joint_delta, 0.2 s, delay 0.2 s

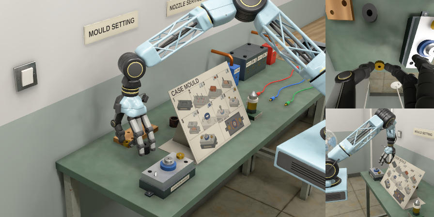R joints -9 51 50 89 -38 56 -122, 616 509 132, -3 11 -99, -99 -16 1, 23, tips 0 -25 175, 30 94 176, 0 21 178, -30 95 176. Torso joints 529. Base. Camera -577 1439 1023, 66 -61 -45, -67 -74 2

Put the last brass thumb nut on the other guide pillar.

R549498614588487526279485t500509497i500501500m500487496r500500500 T499 B500500500
